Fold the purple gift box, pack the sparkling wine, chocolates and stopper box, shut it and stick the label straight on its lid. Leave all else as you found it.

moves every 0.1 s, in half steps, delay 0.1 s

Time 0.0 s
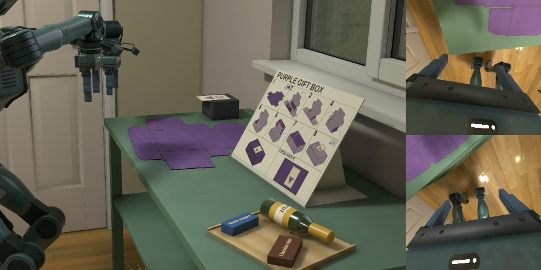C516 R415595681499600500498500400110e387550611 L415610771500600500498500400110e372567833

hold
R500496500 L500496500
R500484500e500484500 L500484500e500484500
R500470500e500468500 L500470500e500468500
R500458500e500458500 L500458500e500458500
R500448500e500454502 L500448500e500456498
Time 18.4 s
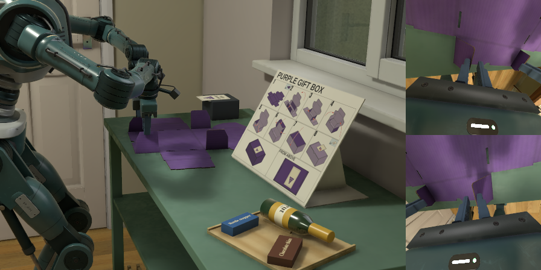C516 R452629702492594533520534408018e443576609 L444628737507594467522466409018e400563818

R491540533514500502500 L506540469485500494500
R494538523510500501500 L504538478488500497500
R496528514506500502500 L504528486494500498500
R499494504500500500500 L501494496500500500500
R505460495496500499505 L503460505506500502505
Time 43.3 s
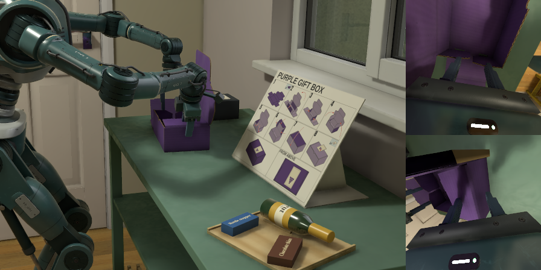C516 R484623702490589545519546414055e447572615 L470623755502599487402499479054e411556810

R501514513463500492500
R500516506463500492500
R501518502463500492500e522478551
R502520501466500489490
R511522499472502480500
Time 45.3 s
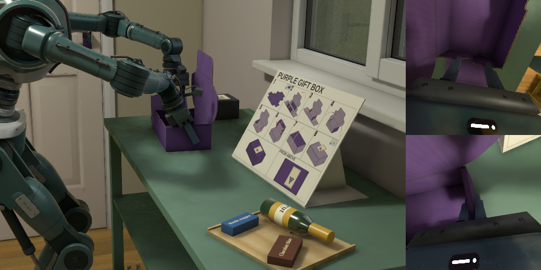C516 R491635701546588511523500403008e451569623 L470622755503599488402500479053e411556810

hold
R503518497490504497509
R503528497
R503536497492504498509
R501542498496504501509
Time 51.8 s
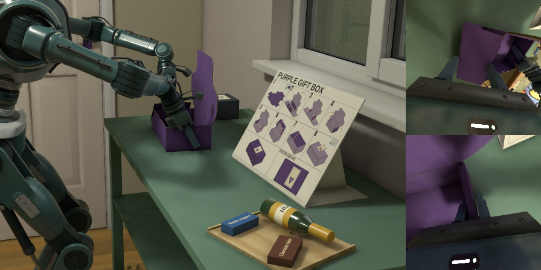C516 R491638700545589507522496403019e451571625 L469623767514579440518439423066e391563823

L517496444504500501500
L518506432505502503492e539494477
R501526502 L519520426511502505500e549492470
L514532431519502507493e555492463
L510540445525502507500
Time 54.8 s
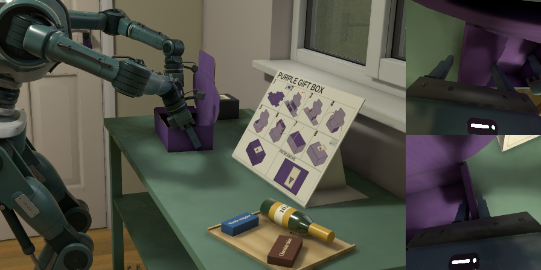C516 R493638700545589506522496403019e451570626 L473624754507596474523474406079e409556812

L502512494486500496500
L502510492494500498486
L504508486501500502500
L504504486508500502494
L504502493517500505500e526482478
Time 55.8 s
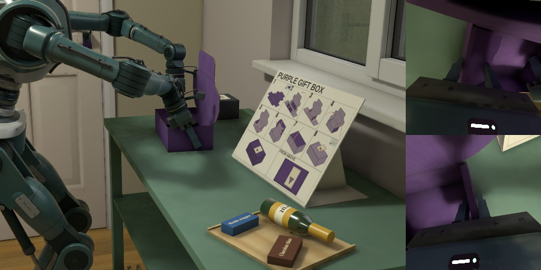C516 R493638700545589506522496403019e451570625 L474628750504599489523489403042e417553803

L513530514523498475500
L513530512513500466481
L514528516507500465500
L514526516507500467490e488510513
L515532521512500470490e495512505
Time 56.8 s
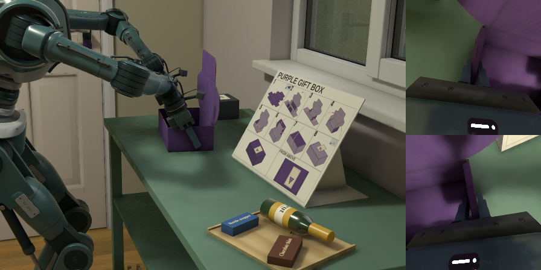C516 R492638700545589506522496402019e451570625 L479633755546588511521500402010e414554806

L504526507506494502495
L504526507506494502495
L504528507506494502497
L502536507
L502546507
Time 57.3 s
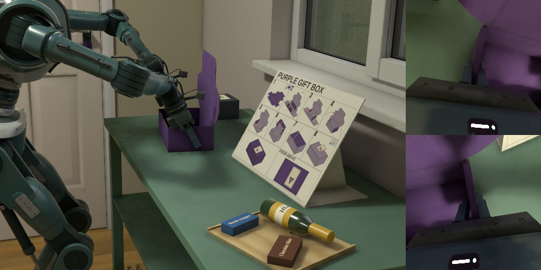C516 R493638700545589506522496402019e451570625 L479633755547588511521501402009e414554806

L502556507505494503509
L502564507
L501542504503496503509
L500546506
L502548507504496499500
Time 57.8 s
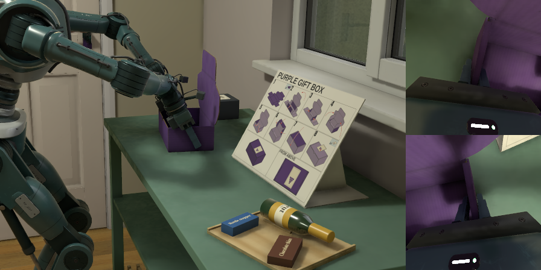C516 R493638700545589506522496402019e451570625 L479638755544589511522501402011e415557805

L502552507
L502556507
L502558507
L504560507
R506506502 L506506502500500500500
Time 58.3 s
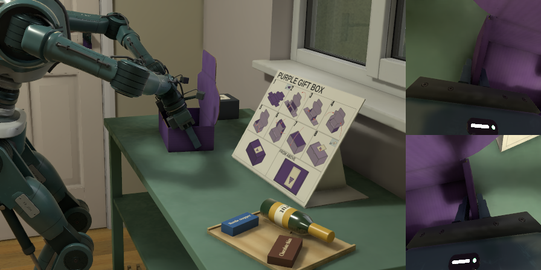C516 R492638700545589506522496402019e451570625 L479638755543590510522501402011e415557805

L506504502500500500500
hold
R498504499500500500500
hold
R501492498502502501506 L498500501502498499516
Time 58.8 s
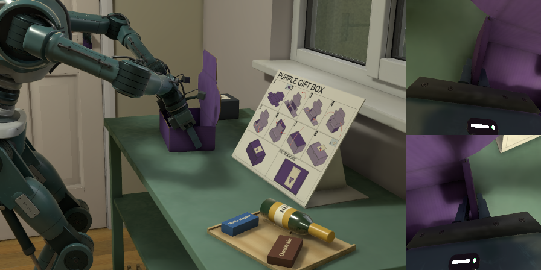C516 R493638700545589506522496402019e451570625 L480638755543590510521501402011e415557805

R506472493501504502500 L493484502504496499500
R503442490502506509513 L487456501501496504520
R488418491503504521500 L480424497494496517500e494448515
R478408482501500529509 L467412506490498524507
R476418465496496532500e502452476 L460418525491500527500
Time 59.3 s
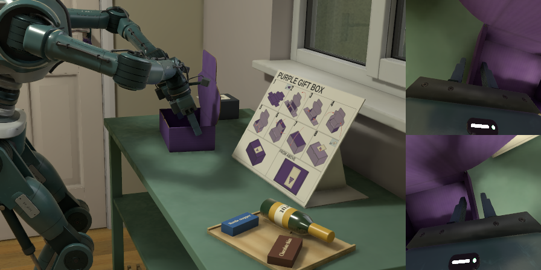C516 R491622697532594506519500402042e452562621 L475624756533594509524501403040e413548808

R483442440493490527505e492458459 L457434555494502521500
R494478412494484515500 L456458580
R503500395494482509505 L459474595499502504500
R506506390494480507500 L459478601
R507504392495478505506 L464482590500502500500
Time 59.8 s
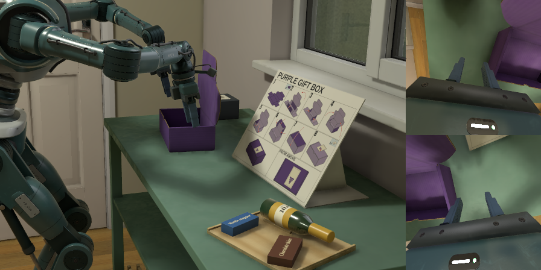C516 R490614674518598504533498406052e446556605 L464612777524597506522500402040e395542823

R508506390495478505500 L473486572500502500500
R510506391494478507506 L483490543
R512506391494476507500 L493498519
R511504393494474507507e460486456
R512504391494474507500e461486461 L500502500
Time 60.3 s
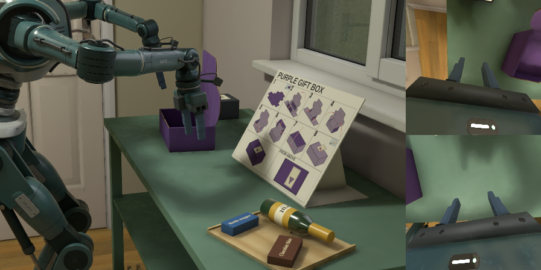C516 R493615644512599503553496416071e433553589 L460609788524597505521500402040e386542828

R509504393496474507505e463490468 L500500500e501492498
R508504390496474507500e464490470
R507502392497476505504
R505502392497476505500
R501504393496476507500
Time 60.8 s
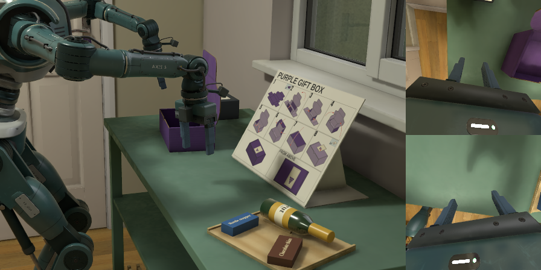C516 R495616615506600502572497430080e424551581 L460609788524597505521500402040e386541828

R499504392496476507500
R495504391497478505500
R493504393497478505500
R491504392498478506500
R488506394498480506500
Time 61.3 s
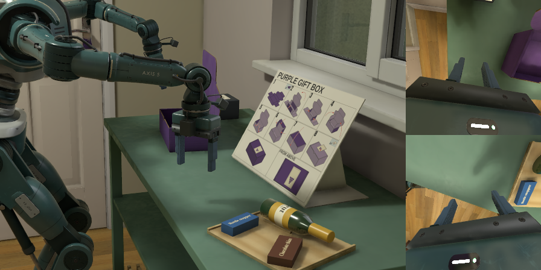C516 R494617586500600501585500447080e419551578 L460609788524597505521500402040e386541828

R488504404499484504500
R491502425499488502500
R494502453499492502500
R497502481498496501500
hold
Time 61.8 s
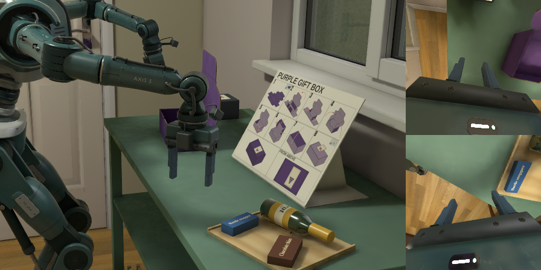C516 R492618569498600500589502455080e419551578 L460609788524597505521500402040e386541828

hold
R500500500
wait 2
R501500498 L500498500
hold
L498498499
hold
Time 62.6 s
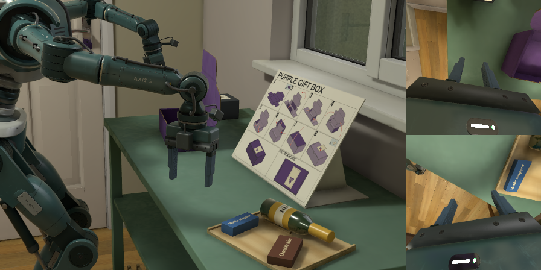C516 R492618568498600500589502455080e419551578 L460609788524597505521500402040e386541828

L500500500
hold
B501497501
B501491503
B502483505
R501502498 B503477507
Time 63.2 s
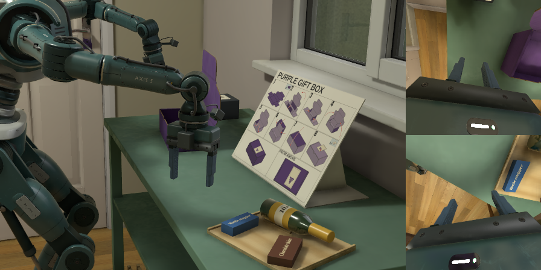C516 R493618567498600499590502456080e421551575 L460609786524597505521500402040e386541825

B505473508
B505469510
B505467511
B505466511
B506466510
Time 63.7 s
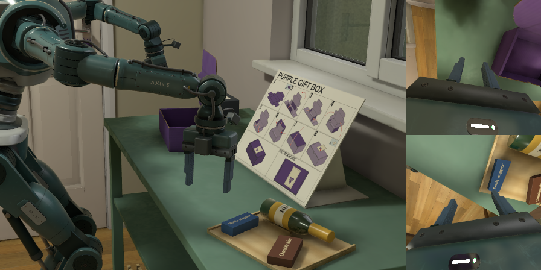C516 R504618557498600500591502459080e432551562 L463609775524597506525500403040e388541810

B506468509
B505471509
B503475508
B502481506
B502488504
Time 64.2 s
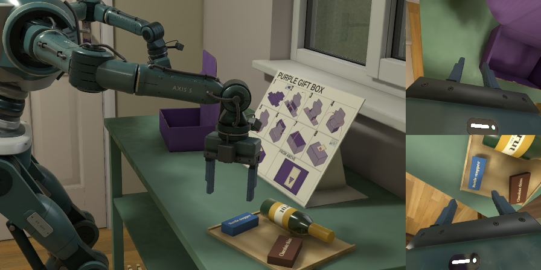C516 R515618547498600500593502462080e442551551 L467609763524597507528500404040e390541797

B501494502
hold
B500499500
hold
B501497501
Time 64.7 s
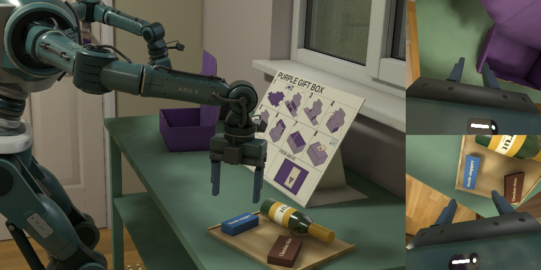C516 R517618546498600499593502463080e443551549 L467609761524597507528500404040e390541796

B501496501
B501495502
B501494502
B501493502
B501493502
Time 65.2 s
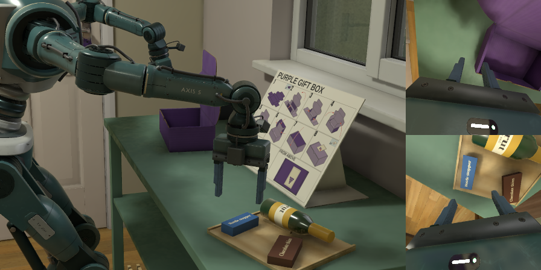C516 R518618544498600499593502463080e445551547 L468609760524597507529500404040e391541793

B501492502
B501492503
B501491503
B502491503
B502490503
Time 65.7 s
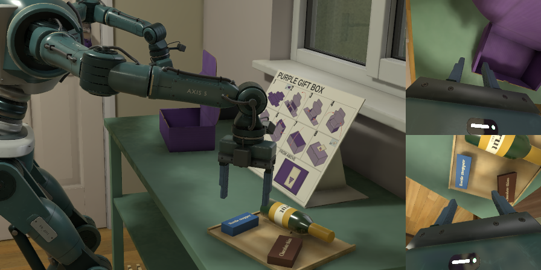C516 R521618542498600499593502464080e449551544 L469609757524597508530500405040e392541790

B501490503
B501489503
B502489503
B502489503
B502490503
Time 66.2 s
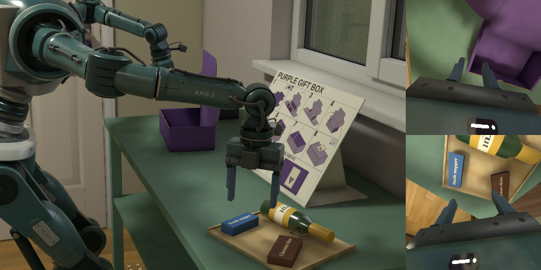C516 R526618538498600499594502465080e453551540 L470609753523597508531500405040e393541785

B501490503
B501489504
B502489504
B502490503
B501491502
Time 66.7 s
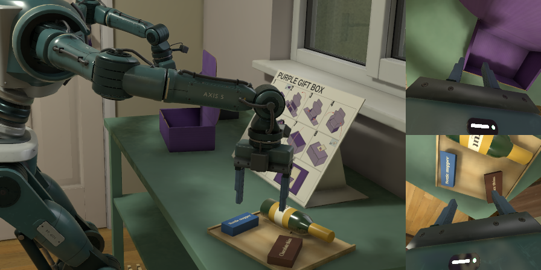C516 R530618535498600499594502466080e457551536 L472609749523597508532500405040e394541780

B501491503
B501491503
B502492502
B501493502
B501494502
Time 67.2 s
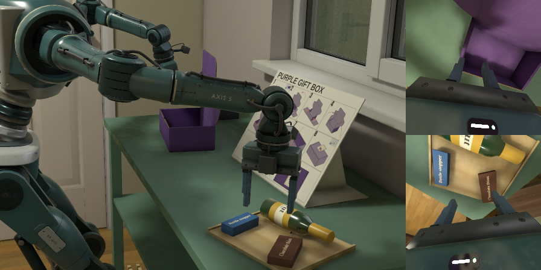C516 R533618532498600499594502467080e460551532 L473609745523597509533500406040e395541776

B501494502
B501495502
B501496501
B500497501
B500497501
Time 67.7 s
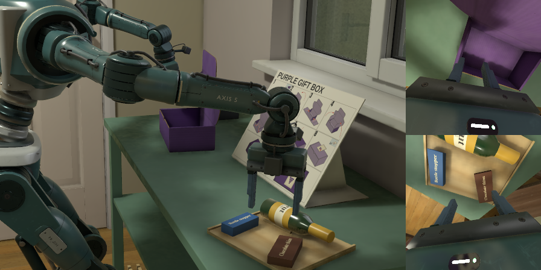C516 R535618531498600499595502468080e462551531 L474609744523597509534500406040e395541774

hold
hold
hold
hold
hold
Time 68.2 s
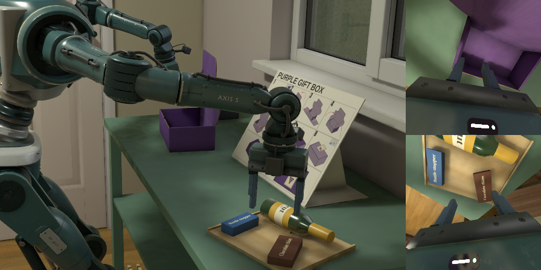C516 R535618531498600499595502468080e462551530 L474609743523597509534500406040e395541773

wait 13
R501502498500500500497
R507514494
R513530488501502498500
R522546483501504498497
R527556477501504498500
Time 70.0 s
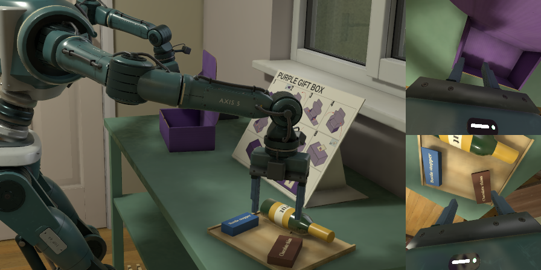C516 R537622529499600500594501467074e465554533 L474609743523597509534500406040e395541773

R523560481499504497497
R514556486
R508546492501502498497
R503536497
R502520501498500499497
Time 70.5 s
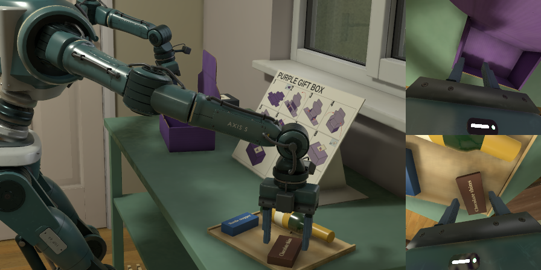C516 R541637525500600501593500464068e471561541 L474609743523597509534500406040e395541773

hold
R500500500500500500500
R499500497500500500497
hold
R500500500500500500497
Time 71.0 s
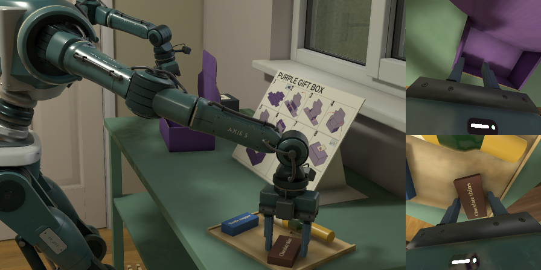C516 R542638525500600500593500464062e471561541 L474609743523597509534500406040e395541773

hold
R500500500500500500497
hold
R500500500500500500497
hold
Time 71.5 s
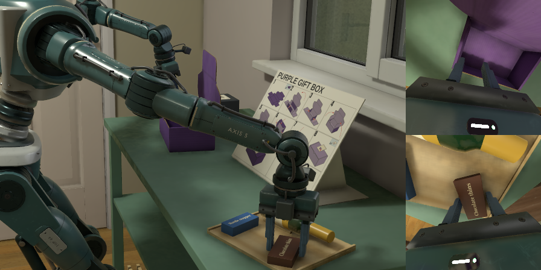C516 R542638525500600500593500464053e471561541 L474609743523597509534500406040e395541773

R500500500500500500497
hold
R500500500500500500497
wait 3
R500476500
R498450504
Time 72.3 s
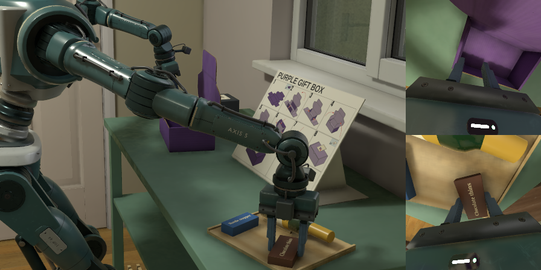C516 R542638525500600500593500464050e471560540 L474609743523597509534500406040e395541773

R489436521500498500500
R478438547500496500500
R468454573500492500500
R461472590500490500500
R457482599502490501500
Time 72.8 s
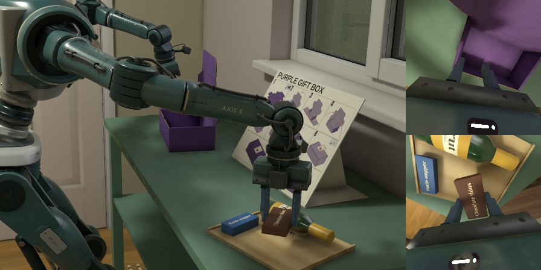C516 R536624537500600499595499469050e462553530 L474609743523597509534500406040e395541773

R455484598502490501500
R453484598502490501500e487484488
R452484599502488501500
R452484599502488501500
R452488599502490501500
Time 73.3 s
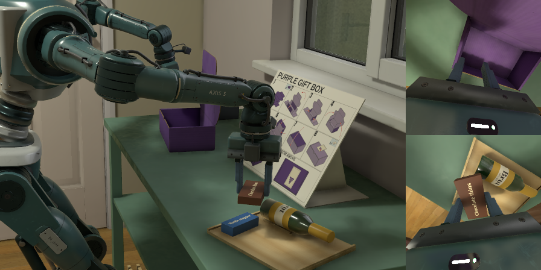C516 R524619563501600500598499478050e459550528 L474609743523597509534500406040e395541773

R452488599500490500500
R457488595500488500500
R465490579502490501500
R474494558501494503500
R485496531
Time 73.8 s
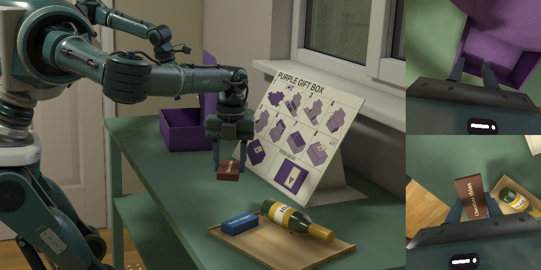C516 R513616587501600500599499487050e463552531 L474609743523597509534500406040e395541773

R495498511500498500500
hold
hold
B500502500
B500506500
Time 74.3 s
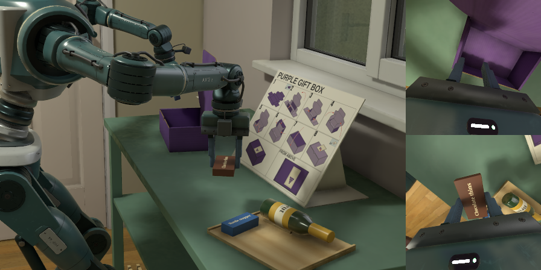C516 R511616590500600500599500488050e464552532 L474609743523597509534500406040e395541774

B499513501
B499520501
B498526501
B498530501
B498533502
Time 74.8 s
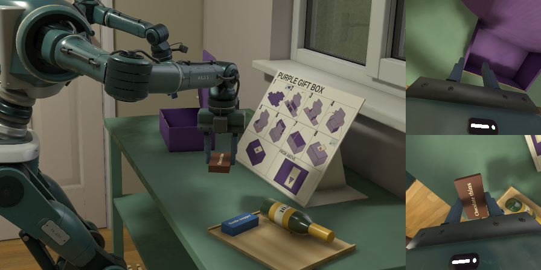C516 R508616599500600500599500488050e459552542 L470609752523597509534500406040e390541784

B498533502
R500500500 B498533501
B498532501
B498529501
B499524501
